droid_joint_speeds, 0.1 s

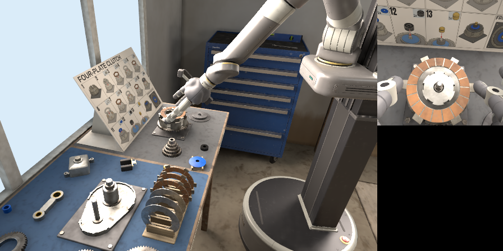R joints -57 51 -39 116 4 -11 138, 674 155 89, 65 -13 -75, -16 -99 2, 110, tips 0 -70 176, 30 98 175, 0 63 178, -30 98 175. Torso joints 819. Camera 548 1079 570, 6 -86 -51, -99 -10 4

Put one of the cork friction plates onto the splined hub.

[0.17, 0.03, 0.14, -0.03, 0.01, -0.13, 0.03, 0.37, 0.000, 0.000, 0.000, 0.000, 0.000, 0.000, 0.000, 0.000, 0.000, 0.000, 0.000, 0.000, 0.000]
